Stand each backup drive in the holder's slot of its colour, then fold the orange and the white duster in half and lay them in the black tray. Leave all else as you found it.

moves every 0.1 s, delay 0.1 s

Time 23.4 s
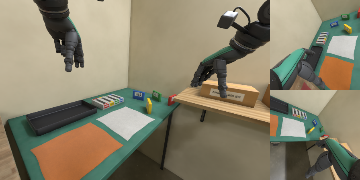C516 R563520340500600501478499598096t515488623i521606624m504606625r487607622l472604602e614503251 L453509341501600502522501402096t515512623i524395624m506394625r490460566l479461559e417514265 E487502

R500480500e498472496 L500480501e507482497
R500480501e498473496 L500480501e508482498
R500482501e498474497 L500482501e507484498
R500482501e498475498 L500482501e508484498
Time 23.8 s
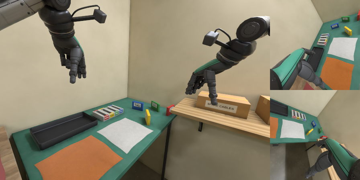C513 R561524347500600501478499598096t515488623i521606624m504606625r487607622l472604602e612504256 L452513348500600501522501402096t515512623i524395624m506394625r490460566l479461559e419519270 E487502

R500482501499500500500e498476499 L499482502e509485499
R500485501e498477499 L500486502500500500500e508488500
R500492502e500483499 L500492502e506494501
L499498502499500500500e504500502
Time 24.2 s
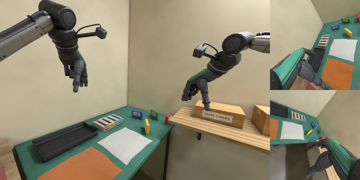C510 R560528353500600500478500598096t515488623i521606624m504606625r487607622l472604602e610504261 L450517354501600501522501402096t515512623i524395624m506394625r490460566l479461559e421524274 E487502

L499501501e503503501
hold
R499498500
hold
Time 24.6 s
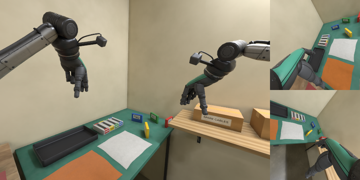C510 R559531355500600500478500598096t515488623i521606624m504606625r487607622l472604602e610505262 L449520355501600500522500403096t515512623i524395624m506394625r490460566l479461559e422527276 E487502

R499497497
R497493489
R493488480
R489481469
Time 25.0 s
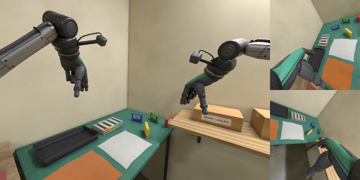C510 R559530353500600500478500598096t515488623i521606624m504606625r487607622l472604602e610505261 L449519355501600500522500402096t515512623i524395624m506394625r490460566l479461559e422527276 E487502

R487477461
R486475458
R485475458
R485476458
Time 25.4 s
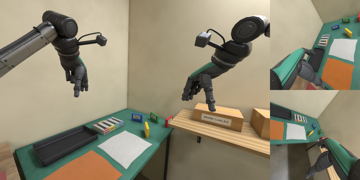C510 R554521338500600501478499598096t515488623i521606624m504606625r487607622l472604602e612504254 L449519355501600500522500402096t515512623i524395624m506394625r490460566l479461559e422527276 E487502

R485476458
R485476459
R486477462
R489482470
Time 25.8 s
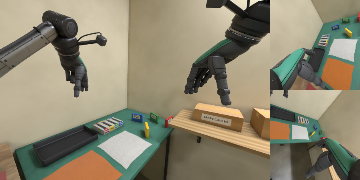C510 R547511320500600501478499598096t515488623i521606624m504606625r487607622l472604602e612501247 L449519355501600500522500402096t515512623i524395624m506394625r490460566l479461559e422527276 E487502

R493488479
R497494489499500500500
R499497497
hold
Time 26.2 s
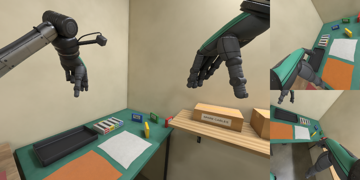C510 R544506310500600501478499598096t515488623i521606624m504606625r487607622l472604602e611499244 L449519355501600500522500402096t515512623i524395624m506394625r490460566l479461559e422527276 E487502

hold
hold
B503496500
B509488500
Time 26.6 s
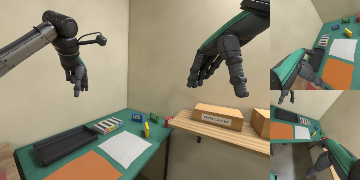C510 R544505310500600500478500598096t515488623i521606624m504606625r487607622l472604602e610499244 L449519355501600500522500402096t515512623i524395624m506394625r490460566l479461559e422527276 E487502

L502500502 B516480499
B522472499
B527465498
B532459498
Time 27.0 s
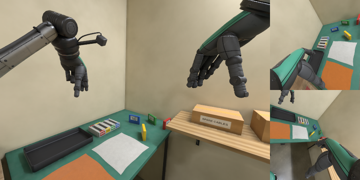C509 R544505310500600500478500598096t515488623i521606624m504606625r487607622l472604602e609499242 L450519355501600501522500403096t515512623i524395624m506394625r490460566l479461559e421527275 E487502

B535455498
B537453499
B538451499
B538451498
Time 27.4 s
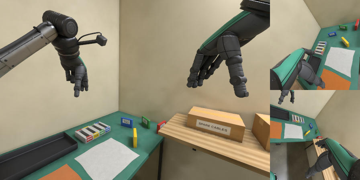C510 R544505310500600500478500598096t515488623i521606624m504606625r487607622l472604602e608499241 L450519355501600500522500403096t515512623i524395624m506394625r490460566l479461559e420526274 E487502

B537452498
B535456498
B531460499
B527465499
